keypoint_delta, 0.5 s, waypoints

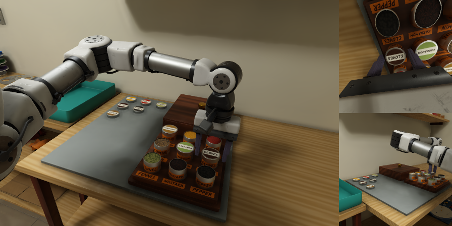R 135 366 443, 0 100 0, -95 0 31, 65. Base. Camera 1302, 2 48 88, 100 -5 0

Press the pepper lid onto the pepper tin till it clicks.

R497480503 B500500500
